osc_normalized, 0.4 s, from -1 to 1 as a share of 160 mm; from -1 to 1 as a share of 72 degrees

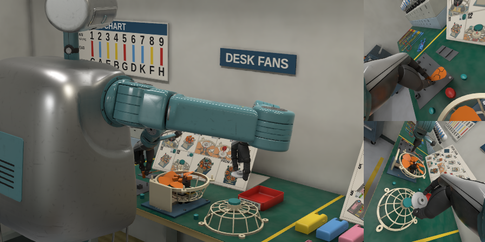R 472 -237 968, 0 0 -100, 48 88 0, 32, tips 16 13 125, 15 75 125, 6 45 63. L 476 174 874, 7 2 -100, -13 -99 -3, 0, tips 15 -36 124, 16 -57 126, 6 -45 63. Base. Camera -754 -1112 1478, 72 65 -23, 67 -74 1

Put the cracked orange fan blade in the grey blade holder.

[0.000, 0.000, 0.000, 0.000, 0.000, 0.000, 0.66, 0.000, 0.000, 0.000, 0.000, 0.000, 0.000, 0.000, 0.000, 0.000, -0.008, 0.109, -0.118, 0.005, -0.003, 0.123, 1.00, 0.000, 0.000, 0.000, 0.000, 0.000, 0.000, 0.000, 0.000, 0.000, 0.000, 0.000, 0.000]
